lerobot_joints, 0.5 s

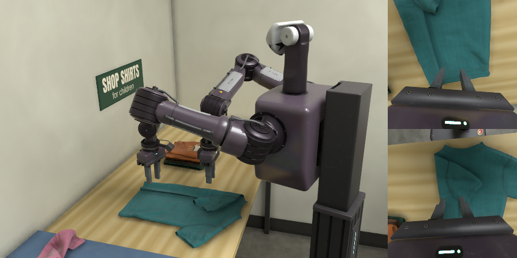R joints 110 8 -107 112 -70 14 -5, 355 30 877, 0 0 -100, -32 95 0, 35. L joints 114 29 -122 92 -69 20 -28, 528 161 882, 0 0 -100, -3 100 0, 37. Torso joints 651. Base. Camera -366 1064 1539, 57 -75 -35, -80 -60 -4
{"right_j1.pos": 110.3, "right_j2.pos": 7.7, "right_j3.pos": -106.7, "right_j4.pos": 111.5, "right_j5.pos": -69.7, "right_j6.pos": 13.5, "right_j7.pos": -5.2, "right_grip.pos": 31, "left_j1.pos": 113.7, "left_j2.pos": 28.7, "left_j3.pos": -122.0, "left_j4.pos": 91.6, "left_j5.pos": -69.1, "left_j6.pos": 19.7, "left_j7.pos": -27.6, "left_grip.pos": 33, "t1.pos": 651.3, "forward.pos": 0.0, "left.pos": 0.0, "turn_left.pos": 0.0}

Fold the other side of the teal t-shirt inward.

{"right_j1.pos": 110.3, "right_j2.pos": 9.3, "right_j3.pos": -106.7, "right_j4.pos": 112.8, "right_j5.pos": -70.0, "right_j6.pos": 13.0, "right_j7.pos": -3.7, "right_grip.pos": 31, "left_j1.pos": 113.7, "left_j2.pos": 28.7, "left_j3.pos": -122.0, "left_j4.pos": 91.6, "left_j5.pos": -69.1, "left_j6.pos": 19.7, "left_j7.pos": -27.6, "left_grip.pos": 33, "t1.pos": 651.3, "forward.pos": -0.1, "left.pos": -3.3, "turn_left.pos": 1.8}
